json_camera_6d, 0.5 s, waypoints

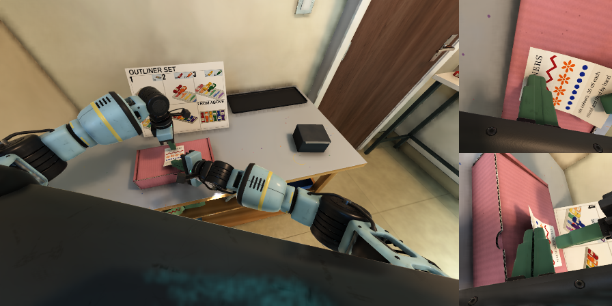R -198 38 610, -82 -14 55, -12 -91 -40, 0. L -226 -27 667, 1 62 78, 25 76 -60, 0. Base. Head 12 51. Camera 591, 0 -62 -78
{"right": {"position": [-0.198, 0.038, 0.610], "rotation": [-0.560, 0.394, -0.729, -0.117, -0.908, -0.402], "gripper": 0.000}, "left": {"position": [-0.226, -0.027, 0.667], "rotation": [0.968, -0.201, 0.149, 0.250, 0.757, -0.604], "gripper": 0.000}, "base": [0.000, 0.000, 0.000], "head": [0.213, 0.896]}

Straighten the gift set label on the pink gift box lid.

{"right": {"position": [-0.198, 0.038, 0.610], "rotation": [-0.559, 0.394, -0.729, -0.116, -0.908, -0.402], "gripper": 0.000}, "left": {"position": [-0.227, -0.019, 0.676], "rotation": [0.968, -0.201, 0.149, 0.250, 0.757, -0.604], "gripper": 0.000}, "base": [0.000, 0.000, 0.000], "head": [0.211, 0.895]}
